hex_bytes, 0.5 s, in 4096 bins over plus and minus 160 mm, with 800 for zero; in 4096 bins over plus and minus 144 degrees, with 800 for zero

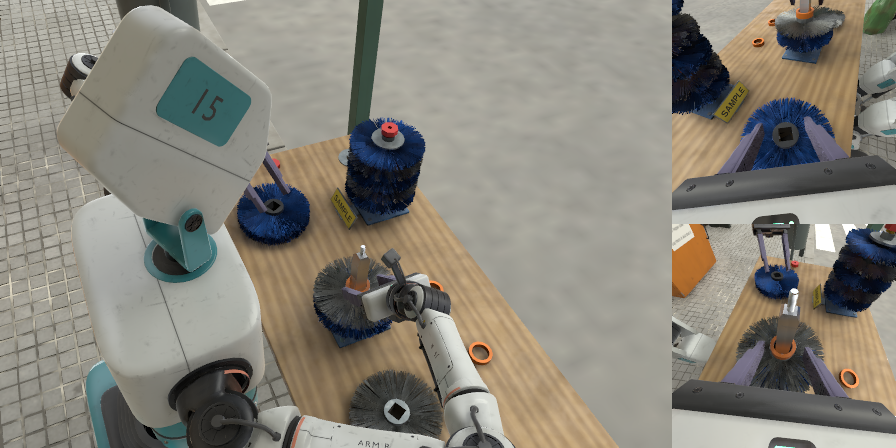R 112 934 665, -31 71 64, 90 0 44, 72. L -105 999 977, 56 70 -44, -62 0 -79, 75. Base. Camera 1078, 4 74 67, 100 -6 0

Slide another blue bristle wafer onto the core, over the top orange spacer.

4F8B8A4FA7A78018547107727F98907FF7FD800DB9800800800
